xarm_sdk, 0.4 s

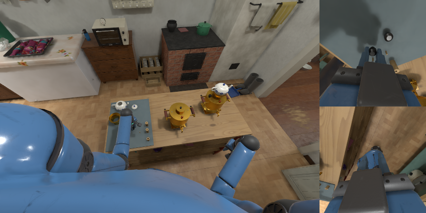R 385 -364 170, 7 -4 -100, -52 -85 -1, 32. L 427 331 61, 0 0 -100, 93 -37 0, 23. Base. Head 14 56. Camera 100 18 947, 55 14 -83, 25 -97 0
right.set_servo_cartesian([384.7, -364.1, 169.8, -179.7, -4.4, -31.4])
right.set_gripper_position(289)
left.set_servo_cartesian([426.6, 331.2, 60.7, 179.9, 0.0, 68.5])
left.set_gripper_position(211)
base.move(0.0, 0.0, 0.0)
head.move(14.4, 55.6)

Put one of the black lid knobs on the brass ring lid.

right.set_servo_cartesian([384.8, -364.5, 169.6, -179.7, -4.4, -31.4])
left.set_servo_cartesian([470.1, 269.2, 120.3, 180.2, -0.8, 81.6])
left.set_gripper_position(0)
base.move(-0.2, 0.0, 0.0)
